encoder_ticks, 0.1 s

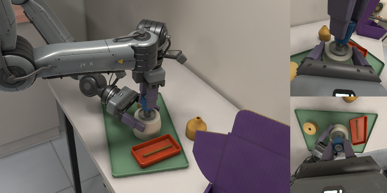R joints -3 -3 -21 95 -52 -95 -133, 339 -44 131, 0 0 -100, 43 -90 0, 33. L joints -21 -10 -15 65 -15 26 155, 344 -46 63, 86 -46 -23, -48 -88 0, 84. Torso joints 726. Base. Camera 319 -773 704, 1 79 -61, 100 1 4
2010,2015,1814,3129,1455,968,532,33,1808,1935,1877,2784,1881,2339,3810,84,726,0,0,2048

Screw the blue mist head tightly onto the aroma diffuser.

2024,2040,1788,3103,1464,1005,552,22,1808,1935,1877,2783,1881,2339,3810,71,726,0,0,2048
